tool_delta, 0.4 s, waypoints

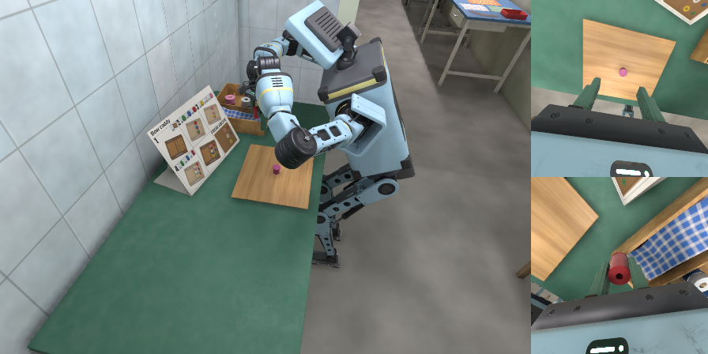R -19 773 1280, 1 100 -2, -76 1 64, 31. L 21 630 974, -1 100 -1, 21 1 98, 65. Base. Camera 912, 2 68 73, 100 -3 0

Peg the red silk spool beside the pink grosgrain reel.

R425639502500500552495 L500500499
